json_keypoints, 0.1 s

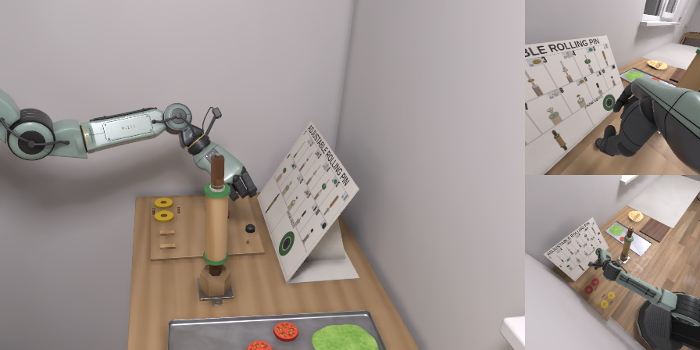R 836 -220 950, 52 3 -85, 6 -100 0, 20, tips 22 28 129, 23 82 130, 8 52 89, -13 49 79. Camera 192 -1276 1643, 49 74 -46, 85 -52 6
{"arm": {"points": [773.3, -223.4, 1052.8, 834.4, -199.9, 950.3, 836.9, -239.8, 950.4], "thumb": [22.1, 27.9, 128.7], "index": [22.8, 81.8, 130.3], "middle": [8.3, 52.2, 88.8], "ring": [-13.3, 48.7, 79.4]}}

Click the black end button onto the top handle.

{"arm": {"points": [780.6, -215.9, 1036.1, 843.0, -193.1, 934.3, 845.0, -231.7, 934.3], "thumb": [22.1, 29.7, 128.9], "index": [22.8, 82.9, 130.3], "middle": [8.3, 52.2, 90.1], "ring": [-13.3, 47.7, 79.7]}}
